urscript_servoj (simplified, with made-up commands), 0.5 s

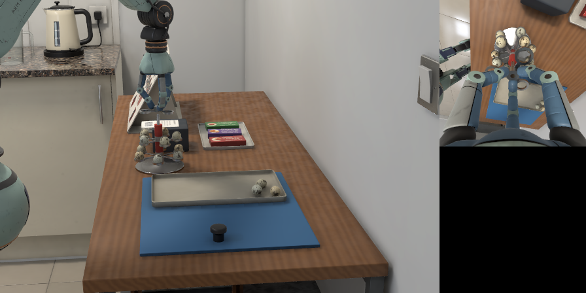R joints -9 28 95 0 51 51, 507 85 184, -1 1 -100, 74 -67 -1, 18, tips 0 -16 146, 15 9 146, -15 9 146. Torso joints 290. Base. Camera -391 -1524 637, 54 79 -30, 82 -57 -1
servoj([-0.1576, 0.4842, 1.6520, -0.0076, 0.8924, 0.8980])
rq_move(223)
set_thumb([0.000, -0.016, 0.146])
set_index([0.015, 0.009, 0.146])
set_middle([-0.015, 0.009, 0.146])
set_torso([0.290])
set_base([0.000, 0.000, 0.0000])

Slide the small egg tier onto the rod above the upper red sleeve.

servoj([-0.1564, 0.5314, 1.6717, -0.0076, 0.8248, 0.8974])
rq_move(250)
set_thumb([0.000, -0.006, 0.142])
set_index([0.002, 0.001, 0.139])
set_middle([-0.001, 0.000, 0.139])
set_base([0.000, 0.000, 0.0001])
